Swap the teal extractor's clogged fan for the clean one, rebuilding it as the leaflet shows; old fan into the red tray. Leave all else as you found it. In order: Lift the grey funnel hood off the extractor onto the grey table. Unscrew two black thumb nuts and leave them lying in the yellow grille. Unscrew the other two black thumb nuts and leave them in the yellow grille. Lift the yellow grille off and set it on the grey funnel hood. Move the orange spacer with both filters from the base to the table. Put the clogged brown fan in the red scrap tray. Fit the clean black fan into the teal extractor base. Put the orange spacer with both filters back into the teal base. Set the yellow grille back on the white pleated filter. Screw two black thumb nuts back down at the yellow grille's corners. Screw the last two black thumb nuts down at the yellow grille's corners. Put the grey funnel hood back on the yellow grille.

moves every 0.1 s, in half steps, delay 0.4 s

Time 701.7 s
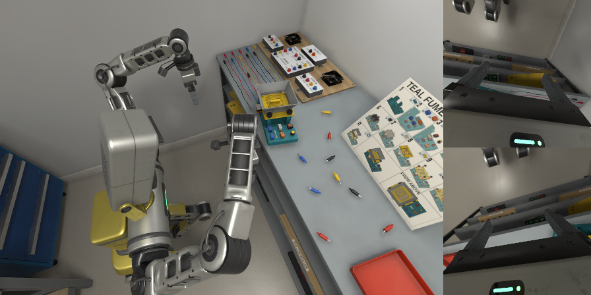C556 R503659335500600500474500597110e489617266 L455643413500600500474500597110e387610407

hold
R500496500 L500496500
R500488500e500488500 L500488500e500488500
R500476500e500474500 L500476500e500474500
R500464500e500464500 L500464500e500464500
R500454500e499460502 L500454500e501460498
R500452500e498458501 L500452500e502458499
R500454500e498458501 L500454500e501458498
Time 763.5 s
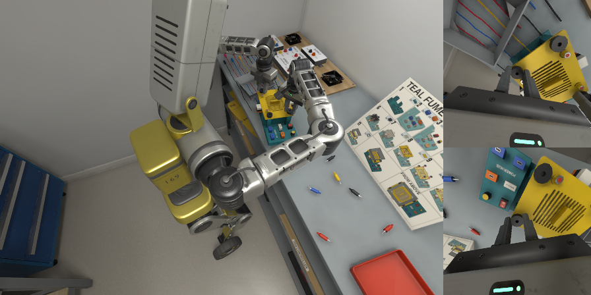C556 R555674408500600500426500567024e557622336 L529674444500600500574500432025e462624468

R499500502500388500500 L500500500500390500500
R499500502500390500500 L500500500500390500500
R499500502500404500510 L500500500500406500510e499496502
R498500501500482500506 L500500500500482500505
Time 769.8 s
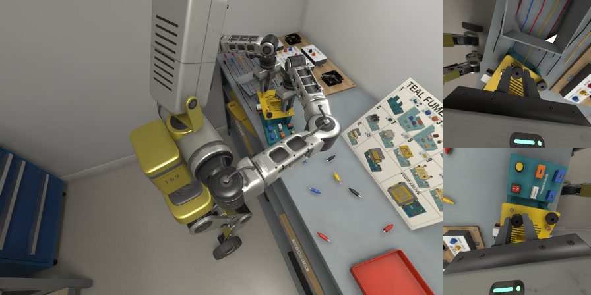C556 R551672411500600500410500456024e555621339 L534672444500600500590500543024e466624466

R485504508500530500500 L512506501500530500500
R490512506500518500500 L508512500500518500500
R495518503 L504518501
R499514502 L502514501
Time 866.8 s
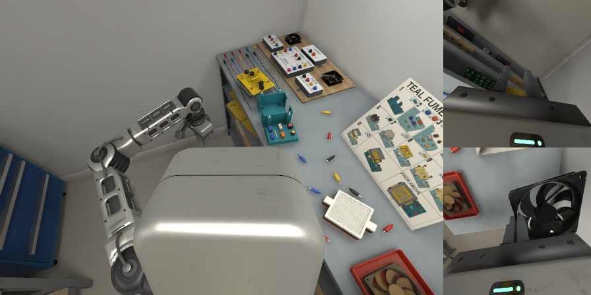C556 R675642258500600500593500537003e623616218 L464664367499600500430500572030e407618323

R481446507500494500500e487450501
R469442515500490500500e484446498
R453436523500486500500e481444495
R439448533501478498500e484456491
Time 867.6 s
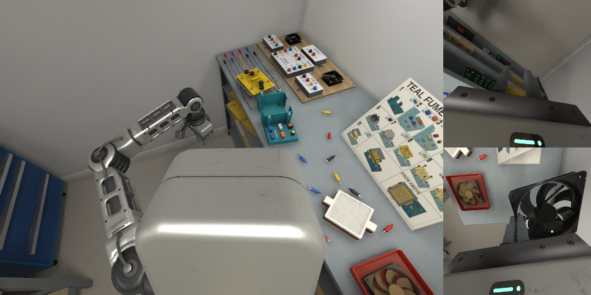C556 R662619265500600500587500550003e618596217 L464664367500600500430500572030e407619323

R415500556502466501500e504504516
R417502556499466502500e503502526
R419502555499468502500
R429500547500474500500
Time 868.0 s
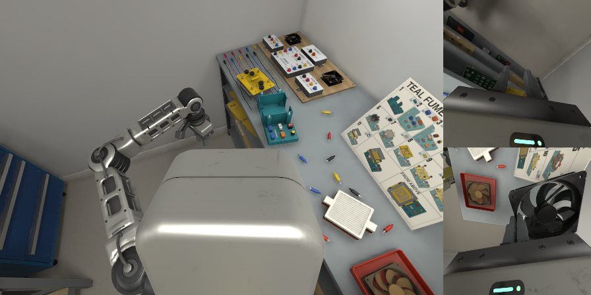C556 R645617276501600500571500571003e617594217 L464664367500600500430500572030e407619323

R447500536502480501500
R472500519502488501500
hold
hold
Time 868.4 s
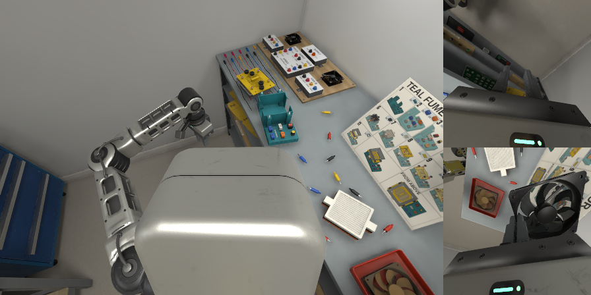C556 R627618287500600499552501585003e617592223 L464664367500600500430500572030e407618323

hold
hold
hold
B500500506
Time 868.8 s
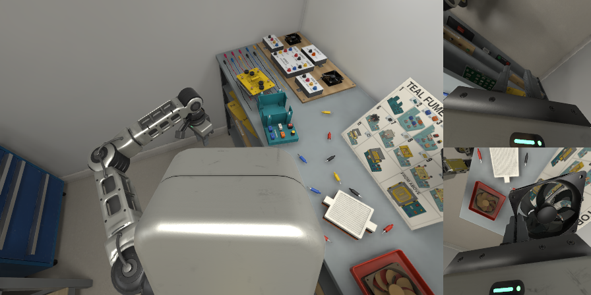C556 R624618290500600500547500588003e616591224 L464664367500600500430500572030e407618323

B500500517
B500500529
R497498503 L498500499 B500500541
L496500499 B500500551
B500500560
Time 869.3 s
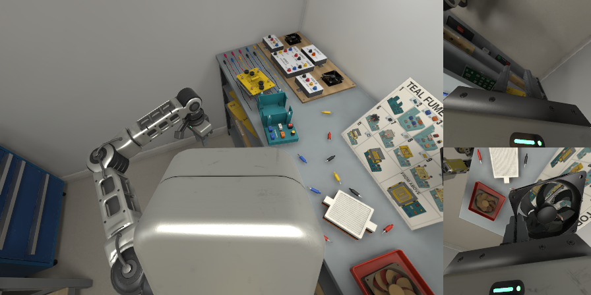C556 R623618293500600500546500589003e617592227 L461664367499600500429499570030e405618322

B500500567
B500500572
B500500574
R498498501 B500500575
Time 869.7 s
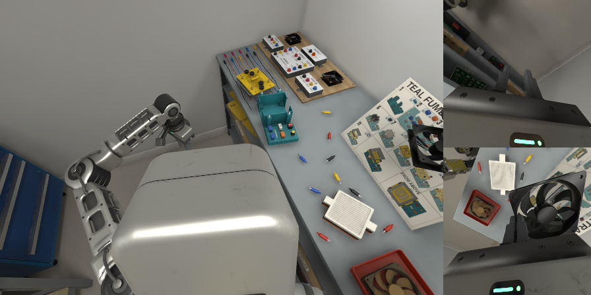C556 R611618312500600500532500595003e615591246 L440664360499600500419500559030e392618307

B500500573
R500500500 B500500569
B500500564
B500500556
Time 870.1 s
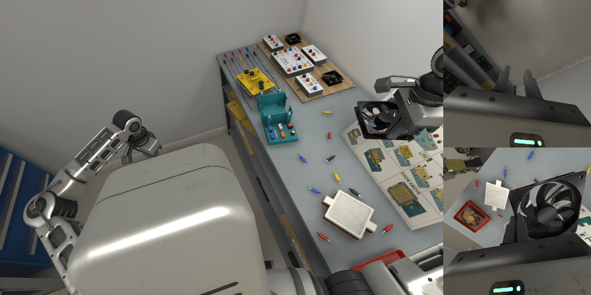C556 R589618337500600500509500600003e608591274 L412664345500600500408500539030e377618282

B500500546
B500500536
R502498499 B500500524
L501500502 B500500511
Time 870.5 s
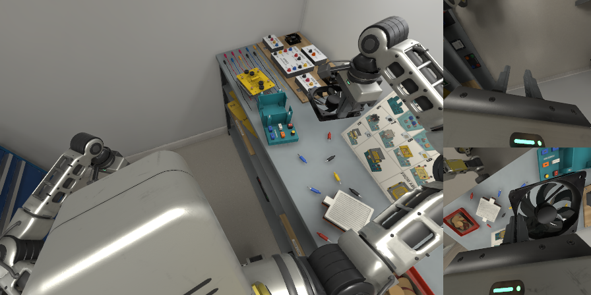C556 R566618354500600500490500599003e597591296 L390664327500600500402500520030e369619259

R504500499 B503500502
B509500499
B518500499
L499502502 B527500500
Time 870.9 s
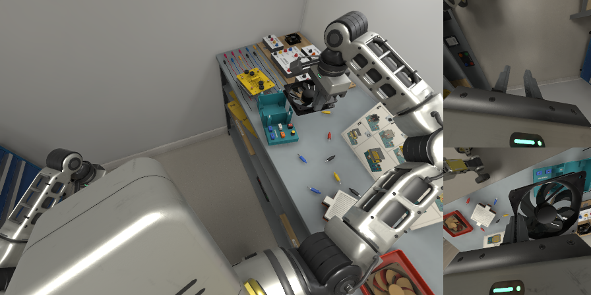C556 R556617359500600500482500598003e592591304 L383664319500600500401500512030e367619249

B535500500
B542500500
B548500500
B554500500
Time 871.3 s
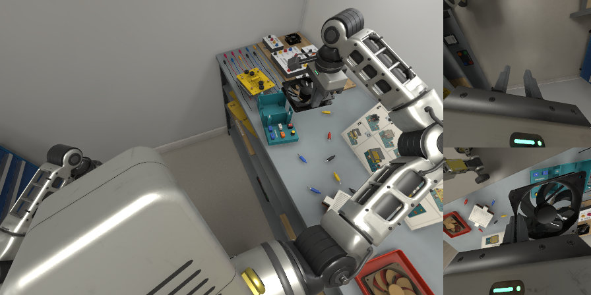C556 R554618365500600500482500598003e590592310 L381664325500600500401500512030e364619256

B559500499
B563500499
B566500499
B568500499
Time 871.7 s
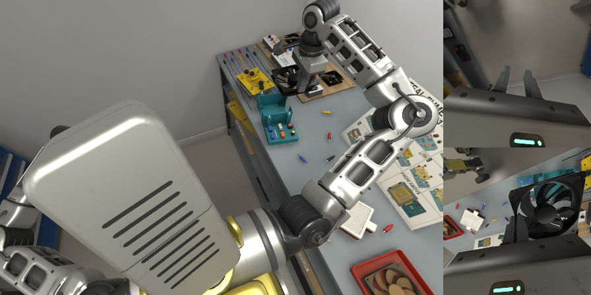C556 R547618385500600500482500598003e582592329 L374664345500600500401500512030e357618276

B569500499
B569500500
B568500500
B566500499
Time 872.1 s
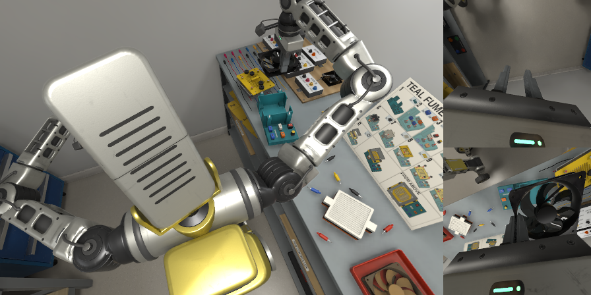C556 R537618412500600500482500598003e572592356 L364664373500600500401500513030e347618303

B562500499
B557500499
B552500500
B546500500
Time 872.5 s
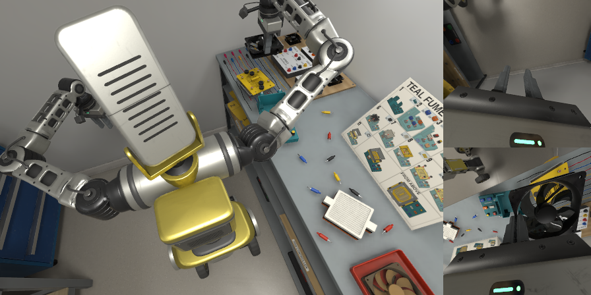C556 R527618441500600500483500598003e562592385 L353664402500600500401500513030e337618332

B540500500
B532500499
B524500499
B516500500
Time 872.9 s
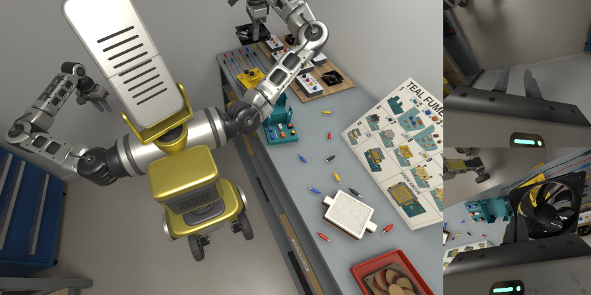C556 R519618463500600500483500598003e554592407 L345664424500600500401500513030e328618354

B508500500
B502500498
B499500492
B499500485
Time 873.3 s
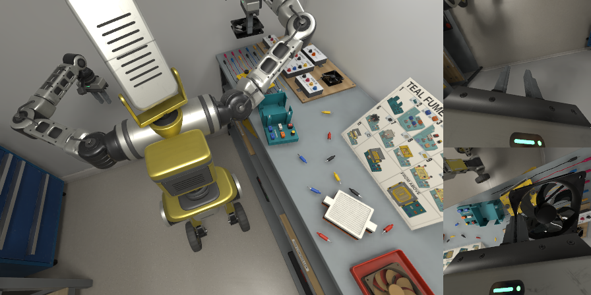C556 R515618474500600500483500599003e550592417 L342664435500600500401500513030e325618365

B500500477
L501500502 B501500470
B501500463
R502498499 B500500457
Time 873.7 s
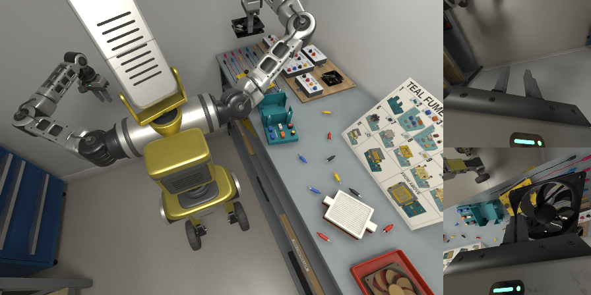C556 R518618472500600500485500599003e552592415 L344664437500600500401500516030e325618368

B500500451
B500500445
R500500500 B500500440
L502500501 B500500435
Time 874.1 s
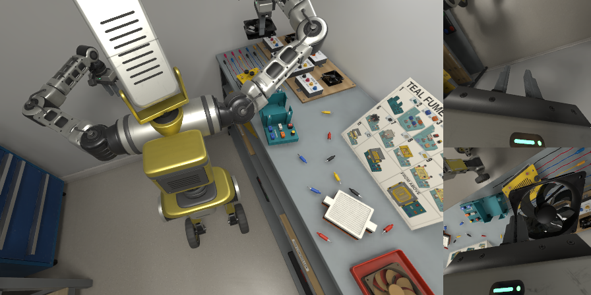C556 R532618464500600500496500600003e559592403 L355664449500600500404500526030e329618382

B500500431
B500500427
B500500424
R501498498 B500500421
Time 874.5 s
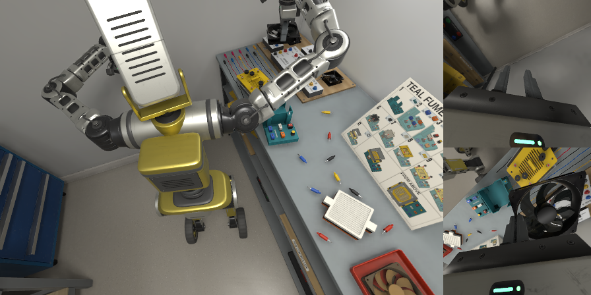C556 R553618446500600500514500599003e568592382 L375664464500600500410500543030e338618404

B500500419
B500500418
R500500500 B500500418
B500500418
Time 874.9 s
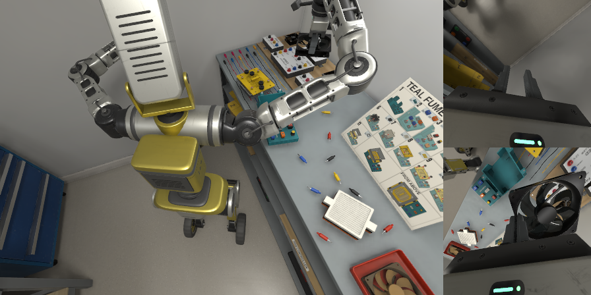C556 R574618420500600500537500593003e574592354 L406664478500600500422500563030e355618428

B500500419
B500500420
B500500422
B500500425
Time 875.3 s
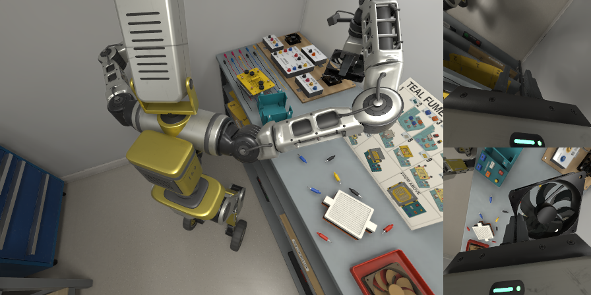C556 R589618386500600500559500581003e572592322 L441664485499600500441500581030e379618450

B500500428
B500500432
B500500436
R499498502 B500500441
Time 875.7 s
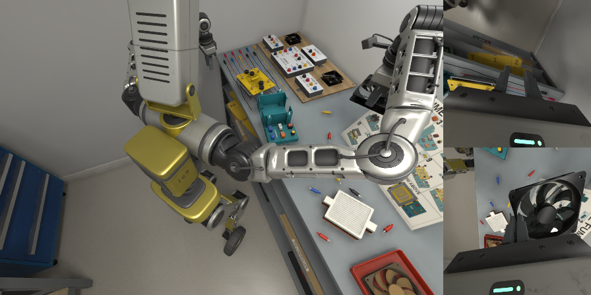C556 R595618351500600500577500564003e563592293 L475664483499600500462500592030e406618463

B500500447
B500500453
B500500458
B500500465
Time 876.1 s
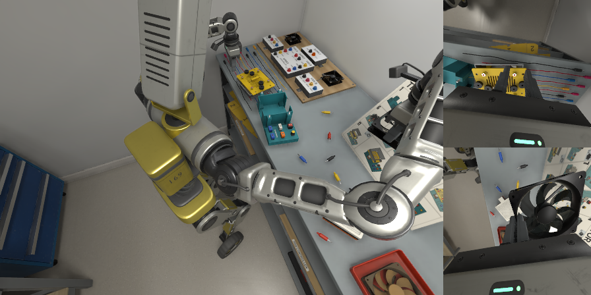C556 R593618322500600500588500547003e551592272 L502664475500600500481500598030e431618470

L498500501 B500500472
R499500502 B500500479
B500500486
R501498502 B500500494
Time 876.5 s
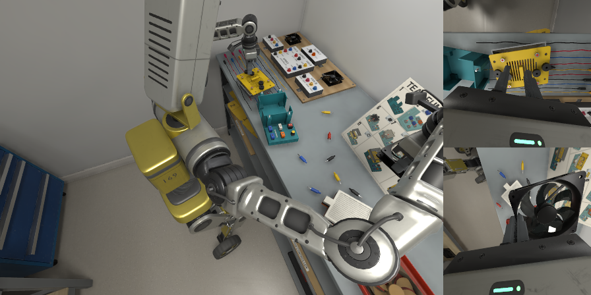C556 R589618304500600500593500536003e541592259 L519664467500600500494500600030e448618471

R501498502
hold
hold
hold
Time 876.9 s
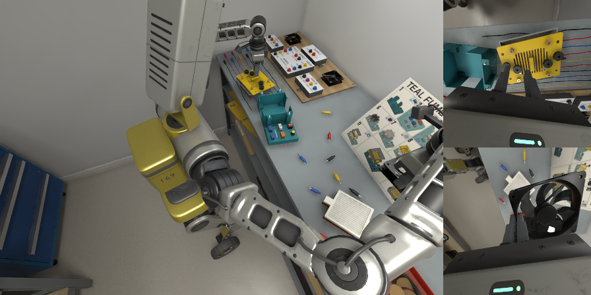C556 R587618298500600500595500531003e537592255 L524664464500600501499499600030e453618471

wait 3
R496504515500498500500
R492510531500494500500
R493512535500482500500
R491510533500470500500
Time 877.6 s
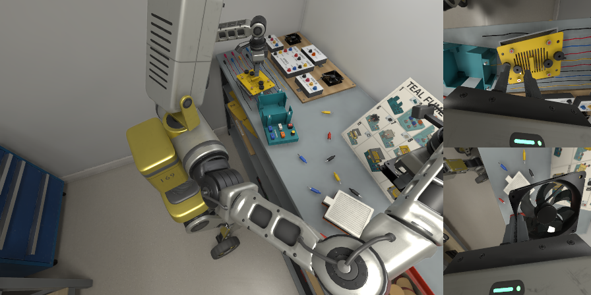C556 R587618298500600500595500531003e537592255 L524664464500600500499500600030e453619471

R490512539501466498500
R489516549501464498500
R487518555500462500500
R487518557500462500500e510488523
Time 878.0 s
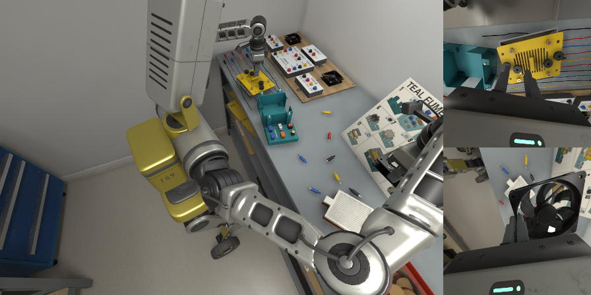C556 R586620304500600499591501540003e538591257 L524664464500600500499500600030e453619471

R484518558500464500500
R484518558500464500500
R487520557500464500500
R487520557502464501500
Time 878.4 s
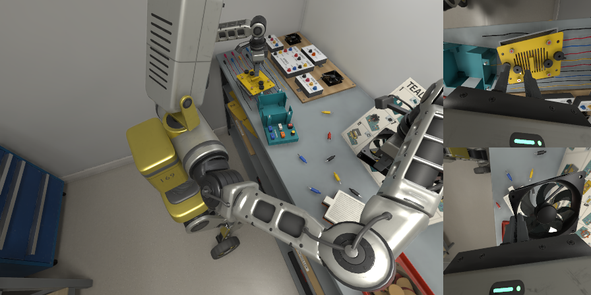C556 R583624315500600499576500565003e541590262 L524664464500600500499500600030e453618471

R484520558502462501500
R484518558500462500500
R487518557500464500500e512490539
R487518557502464501500e512492539
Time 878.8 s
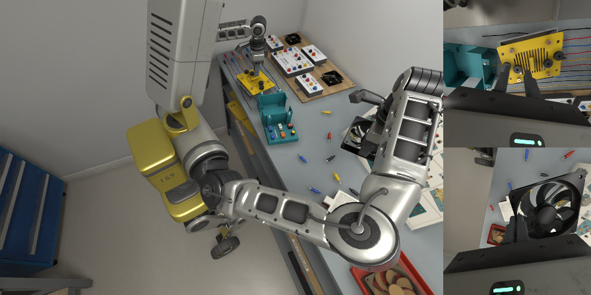C556 R580628328500600499556501583003e545588269 L524664464500600500499500600030e453618471

R487520557502464501500e514496541
R486520558501462498500
R486520558501462498500
R484518558500464500500
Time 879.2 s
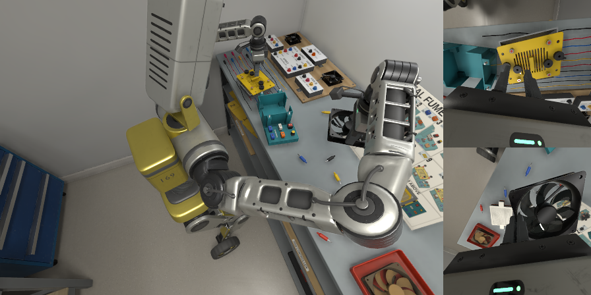C556 R577632340500600499530501596003e548587277 L524664464500600500499500600030e453618471

R487518557500464500500
R487518557502462501500
R487520557502464501500
R487520557500464500500e505502551
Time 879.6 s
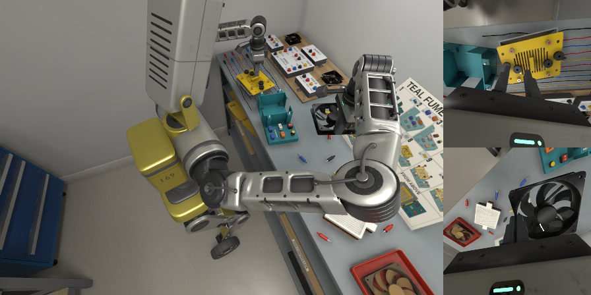C556 R574637353501600499501501600003e551587287 L524664464500600500499500600030e453618471

R484520558500462500500
R484518558501464498500
R487518557501464498500
R487518557502462501500
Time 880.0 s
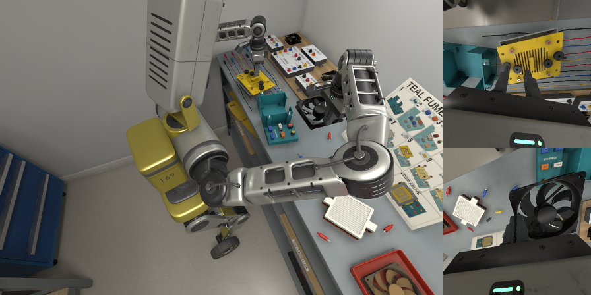C556 R571641366501600499473501596003e553588298 L524664464500600500499500600030e453618471

R486520558502462501500
R486520558500464500500
R484520558500464500500e491512556
R485518556500464500500e489512555
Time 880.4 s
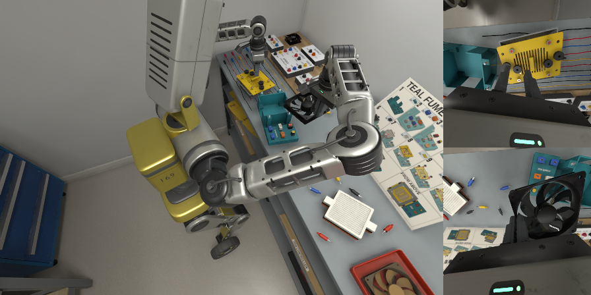C556 R568646379501600499447502585003e554591310 L524664464500600500499500600030e453618471

R487518557501464498500e488516553
R486520558502462499500e487520555
R484520558502462501500e485520556
R485518556500464500500
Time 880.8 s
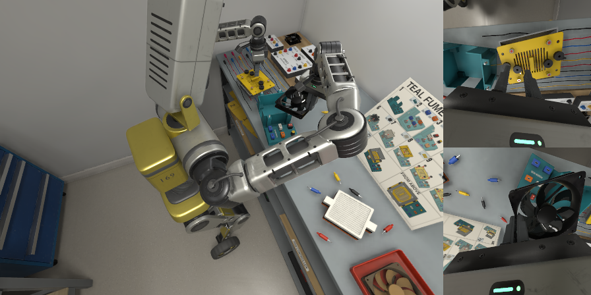C556 R565650392501600499425501566003e553595322 L524664464500600500499500600030e453619471

R487518557500464500500
R487520557500462500500
R484520558500462500500
R485518556502464499500
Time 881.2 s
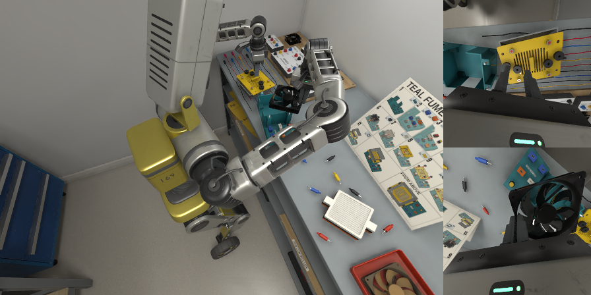C556 R562655404502600500409502542003e549599335 L524664464500600500499500600030e453618471

R487516548502464499500
R492516537500466500500
R494522529500478500500
R494530523
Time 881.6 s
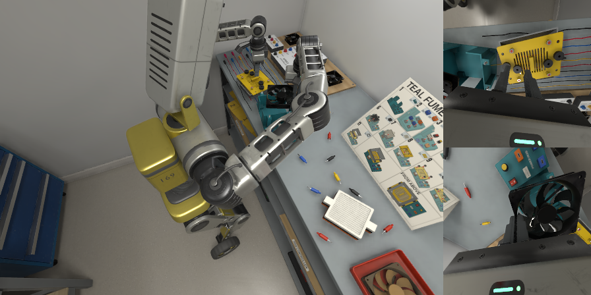C556 R559659417502600500401502515003e542605348 L524664464500600500499500600030e453618471

R496534514
R499534504
R500522500
hold
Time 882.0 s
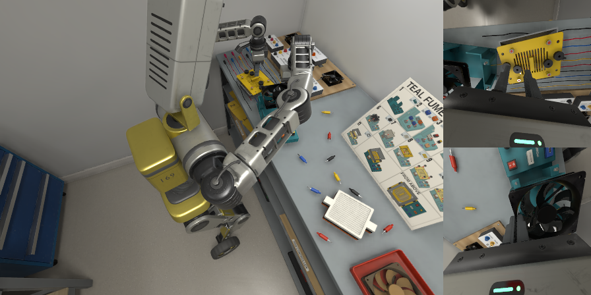C556 R557664425502600501400502494003e536611356 L524664464500600500499500600030e453618471

hold
R500498500499500502500
hold
hold
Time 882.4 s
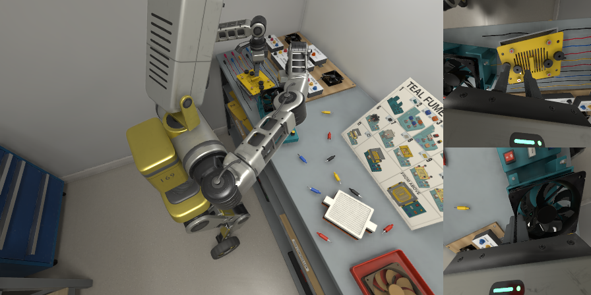C556 R557670426502600501400502495003e536614356 L524664464500600500499500600030e453618471

hold
hold
hold
hold
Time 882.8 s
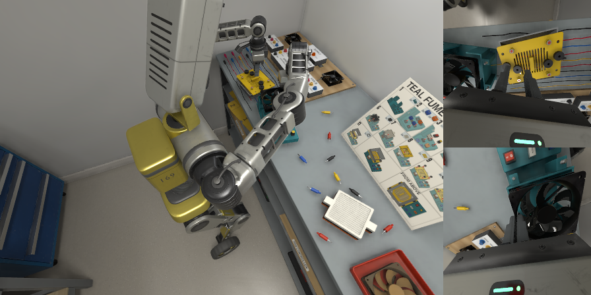C556 R557670426502600501400502495003e536614357 L524664464500600500499500600030e453618471

hold
R501508498499500502500
R501514498
R500514500501500502500
R500512500
R500510500
R500510500
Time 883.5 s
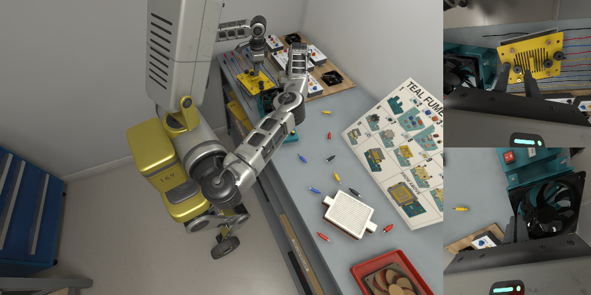C556 R557671426501600500400501495003e536615357 L524664464500600500499500600030e453618471

R500510500
R501510498e499496502
Re499494502
R500500500
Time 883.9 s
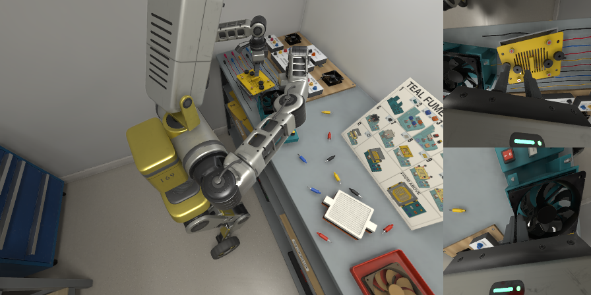C556 R557674426500600501400500495003e537616356 L524664464500600500499500600030e453618471

hold
hold
hold
hold
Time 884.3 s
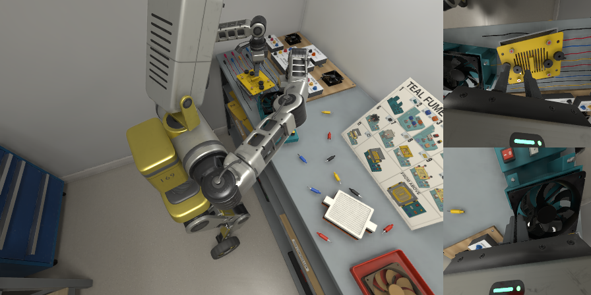C556 R557675426500600501400500495003e537616356 L524664464500600500499500600030e453619471

hold
R500512500499500502500
R500526500
R500532500499500502500
R500530500499500504500
R500528500
R500528500499500502500
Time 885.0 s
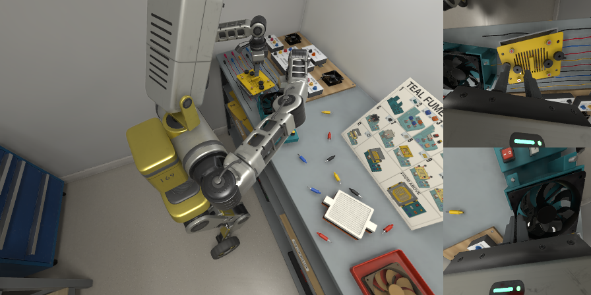C556 R557678426500600501400500495003e536618357 L524664464500600500499500600030e453619471

R500522500
R500514500501500502500
R500510500
R500512500499500502500
